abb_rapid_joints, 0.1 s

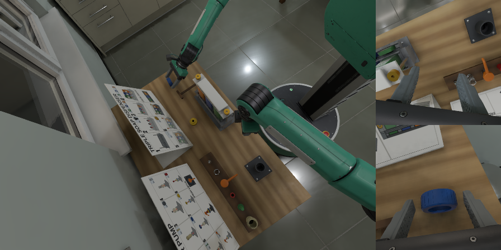R joints 56 53 -80 80 -146 31 52, 754 -409 31, 73 3 -68, 4 -100 0, 72. L joints 91 27 -87 97 -89 93 -134, 582 68 269, 0 0 -100, 42 91 0, 56. Torso joints 691. Camera 759 226 958, 2 -35 -94, -90 41 -17
T_ROB_R: MoveAbsJ [56.3,53.1,-80.4,79.5,-145.7,30.5,52.4], vmax, fine, tool0;
T_ROB_R: g_MoveTo 71.7;
T_ROB_L: MoveAbsJ [90.8,26.6,-86.8,97.4,-88.9,93.5,-133.9], vmax, fine, tool0;
T_ROB_L: g_MoveTo 55.7;
Set_torso [691.2];

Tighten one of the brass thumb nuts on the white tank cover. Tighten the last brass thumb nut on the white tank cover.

T_ROB_R: MoveAbsJ [56.1,52.7,-80.3,78.8,-145.8,30.3,52.4], vmax, fine, tool0;
